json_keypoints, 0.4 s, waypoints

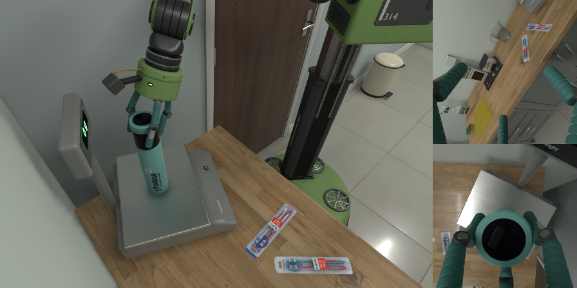R 384 -654 1078, 27 -31 -91, -35 -91 21, 58. L 426 74 1110, 38 -85 -38, -88 -20 -44, 102. Camera 807 -554 1490, -68 7 -73, 9 100 2
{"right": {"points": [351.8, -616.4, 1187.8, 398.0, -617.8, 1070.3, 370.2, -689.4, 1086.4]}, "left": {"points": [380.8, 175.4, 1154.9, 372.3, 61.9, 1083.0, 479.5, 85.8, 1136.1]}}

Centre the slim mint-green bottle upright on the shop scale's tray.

{"right": {"points": [350.4, -614.8, 1184.3, 396.3, -621.7, 1068.4, 371.7, -684.4, 1082.9]}, "left": {"points": [380.5, 175.9, 1154.9, 372.1, 62.3, 1083.1, 479.2, 86.3, 1136.2]}}
